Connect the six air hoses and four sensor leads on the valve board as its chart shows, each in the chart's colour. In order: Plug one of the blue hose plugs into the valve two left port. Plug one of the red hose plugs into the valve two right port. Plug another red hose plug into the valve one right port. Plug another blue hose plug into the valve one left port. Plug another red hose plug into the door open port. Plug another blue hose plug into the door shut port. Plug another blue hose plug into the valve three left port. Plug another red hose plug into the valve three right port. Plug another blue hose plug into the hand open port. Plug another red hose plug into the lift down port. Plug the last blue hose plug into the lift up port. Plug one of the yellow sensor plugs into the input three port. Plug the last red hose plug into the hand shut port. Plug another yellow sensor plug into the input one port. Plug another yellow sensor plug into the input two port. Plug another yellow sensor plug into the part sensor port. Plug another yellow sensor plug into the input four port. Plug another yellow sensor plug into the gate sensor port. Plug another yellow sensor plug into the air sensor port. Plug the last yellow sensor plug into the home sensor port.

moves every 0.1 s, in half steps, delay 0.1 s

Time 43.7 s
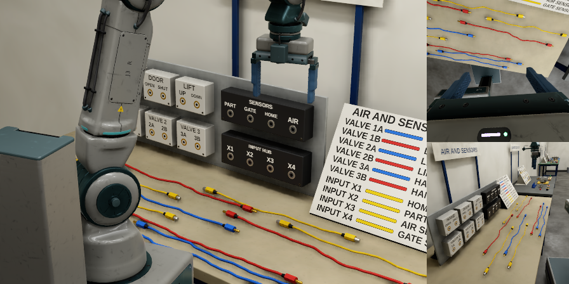C521 R536619611499600499591501459110e467547558

hold
B499500503
B496500513
B492500526
B488500540
R498498502 B485499552
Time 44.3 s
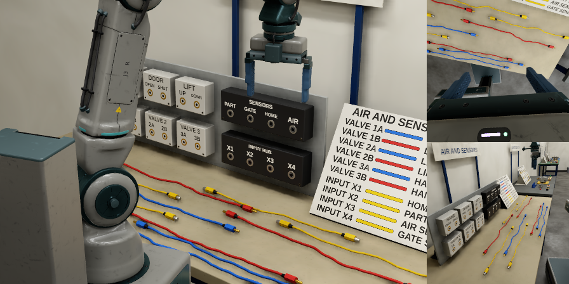C521 R532619613499600499593501463110e466547558

R498500502 B482499562
B480499569
B478498573
B477498578
B476498580
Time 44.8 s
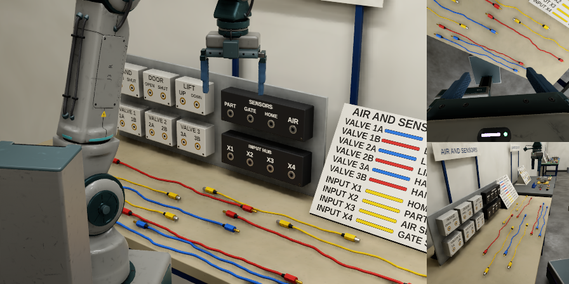C521 R507619622499600499599501486110e457547553

B476498578
R500500500 B477498576
B479498570
B481499562
B484499552
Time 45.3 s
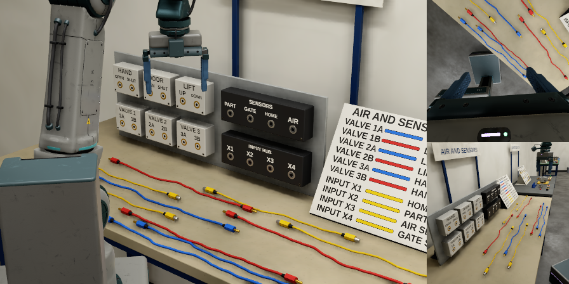C521 R476619625500600499599501514110e447547545

R502500500 B487499542
R502500500 B491499531
R502500500 B495499518
B500499508
R502500500 B506499510
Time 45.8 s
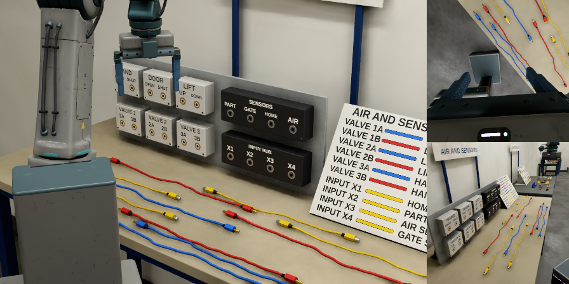C521 R464619623500600499597500526110e444547539

B513500522
B520500539
R497500503 B527501553
B533502564
R498502502 B538502573
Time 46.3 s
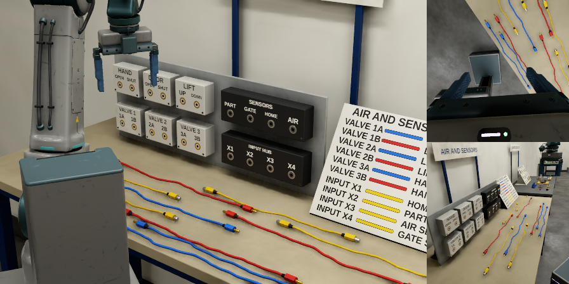C521 R448619634500600499593501536110e438547547

R496502501 B541503577
B543503581
B544503582
B543503579
B540503575
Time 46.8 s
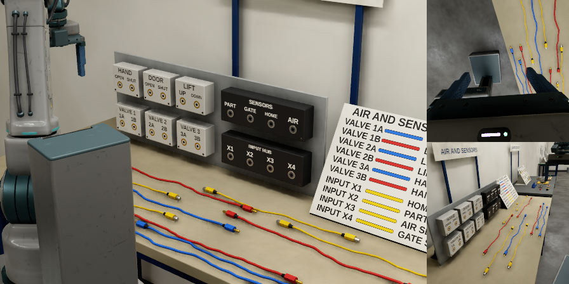C521 R404619652500600499580501560110e419547565

R500498498 B536503568
B531503557
B525502545
R504500501 B518501531
B510501516
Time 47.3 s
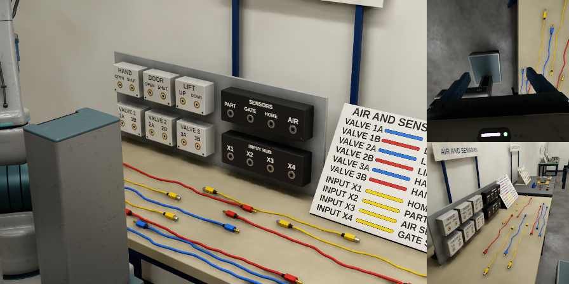C521 R367619656500600499565500576110e400547575

B504501503
R504498499 B504501490
B508501478
B513501465
B518500454
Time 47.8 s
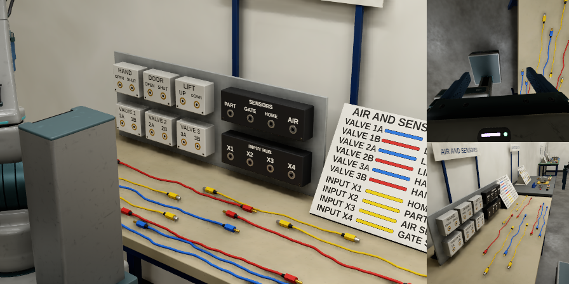C521 R367619660500600499566500575110e396547578

R502500500 B523500444
B527499436
R500502502 B529499428
R502500502 B531498421
B533498417
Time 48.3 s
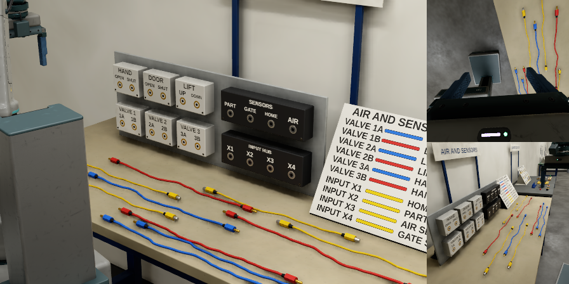C521 R383619676500600499581501559110e394547589

R502500500 B535498414
B535497414
B535497413
B533497417
B531498424
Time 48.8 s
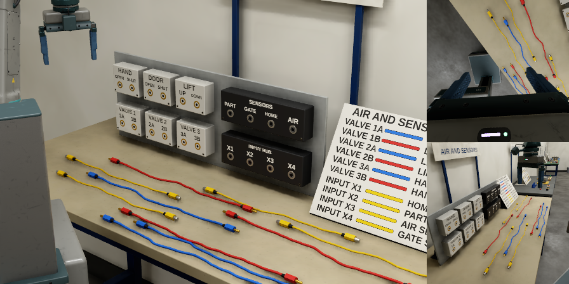C521 R411619693500600499594501533110e396547606

B529498431
B526498438
B522498446
R500500500 B517499458
B513499471
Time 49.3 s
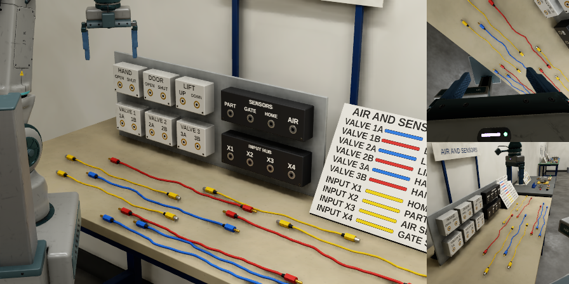C521 R435619700499600499599501511110e401547619

R498500500 B508499483
R498500500
R496498499
hold
hold
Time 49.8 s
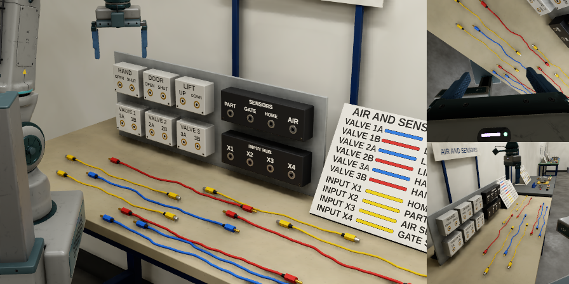C521 R439619701499600499600501506110e402547623

hold
hold
hold
R500504500
R500518500e500518500
R500534500e500536500
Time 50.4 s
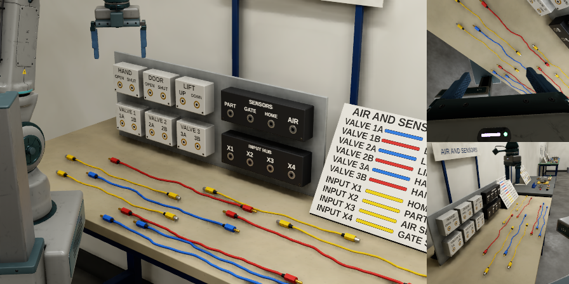C521 R438619701499600499600501506110e402547622

R500546500e500546500
R500554500e500544500
R500552500e500544500
R500546500e500544500
R500542500e500544500
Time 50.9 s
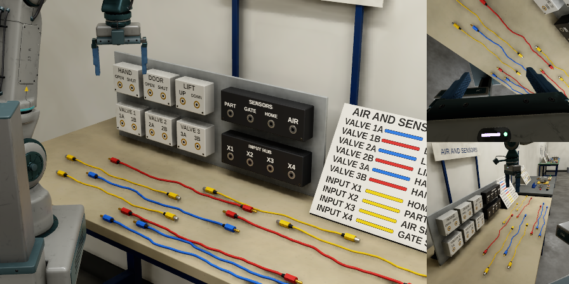C521 R438631701499600499600501506110e402558623

R500542500e500544500
R500536500e500544498
R500522500e498536498
hold
hold
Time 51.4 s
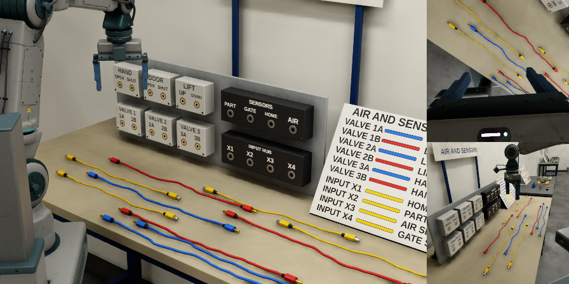C521 R439641701499600499600501506110e402569623

hold
hold
R500502500
B499500504
B496500517
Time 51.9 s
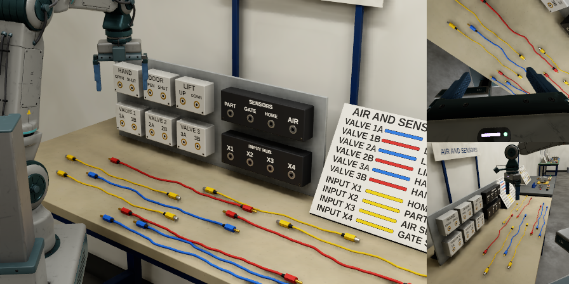C521 R438641701499600499600501506110e402570622

B492500536
B489500548
R496498499 B488500547
B491500535
R502500500 B496500517
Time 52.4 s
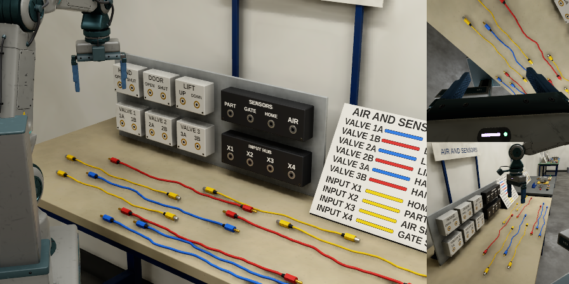C521 R423641702500600499598501520110e398570619

R504502501
hold
hold
hold
hold
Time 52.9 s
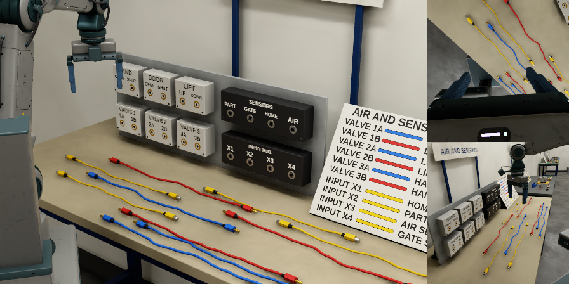C521 R422641701500600499598501522110e398570618

R496526509506492501460 B500500500
R490554518514484503460
R486580526518476504460
R483592529521472507460
R483600531523470509470
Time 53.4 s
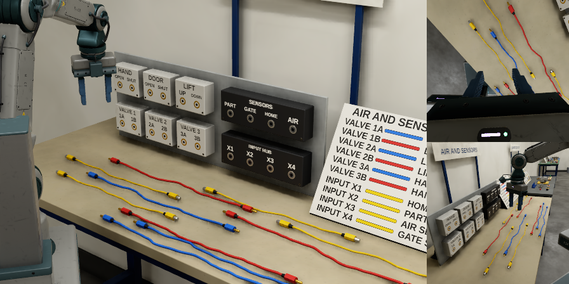C521 R419653706497600508594500534040e398570619

R485602532524468511500
R485602534522468511500
R485602534522470513500
R483602533521470515500
R485600532519470514500
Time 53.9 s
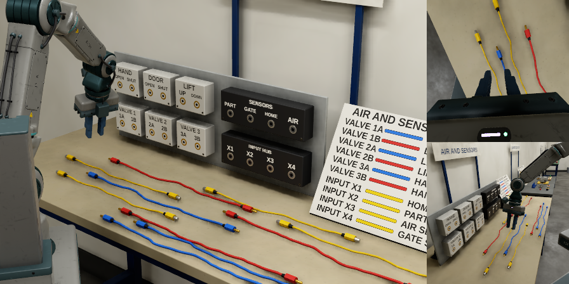C521 R415680714481595525581501559025e405573628

R485592534517472514500
R483582533515474514500
R485564530514480513500
R489546524510486510500
R495524513505492505500
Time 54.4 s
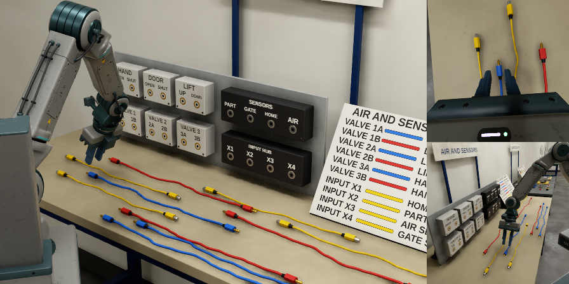C521 R411701722463588531565500576025e423585642

hold
hold
R498500500
hold
hold
R500518502
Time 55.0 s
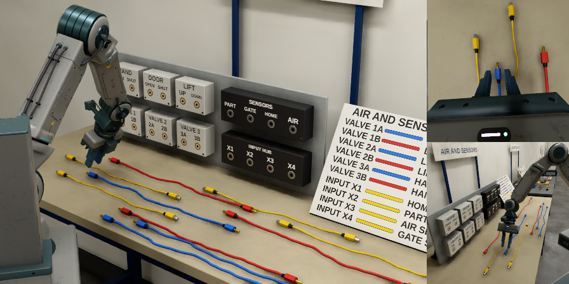C521 R410703723461587532564500577025e427588645

R498536502
R498540502
R500532502
R500526500
R500522500
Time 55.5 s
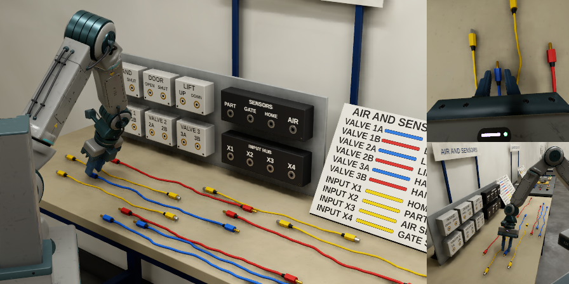C521 R410710724461587532564500577025e431592648

R500512500
R500504500
R500504500500502500475
hold
hold
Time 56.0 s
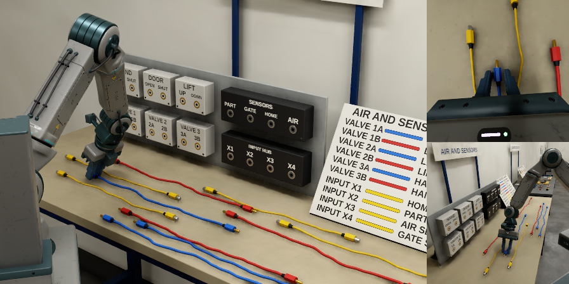C521 R409713723461587532564500577013e432594649

hold
hold
hold
R501476504500504500500
R503452505500510500500
R507442508502518498500
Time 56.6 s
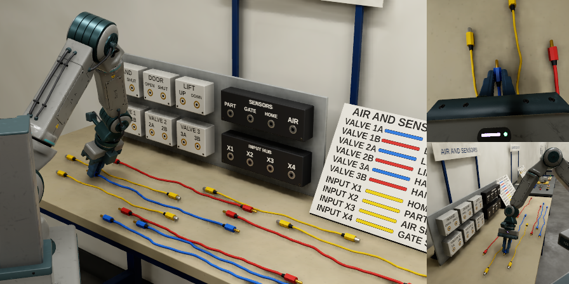C521 R410710724462586533566501575014e431593648

R511450515502526500500
R518458522500532500500
R523464527500536500500
R526468532500538500500
R529474535500538500500
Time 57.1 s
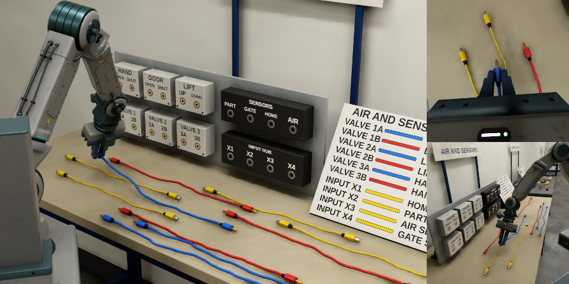C521 R414698729472586542584500555014e423585643

R529480537500538500500
R527484535500540500500
R528486533502540500500
R528488533502540498500
R528490533500540498500
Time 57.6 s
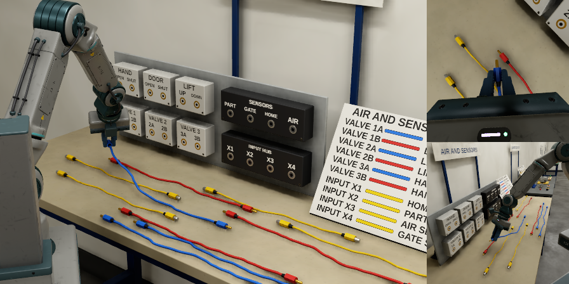C521 R422693738488586549598501522014e414583646

R524492532500540500500
R524496530500540500500
R527498528500540500500
R525500528500538500500
R523502525500538500500
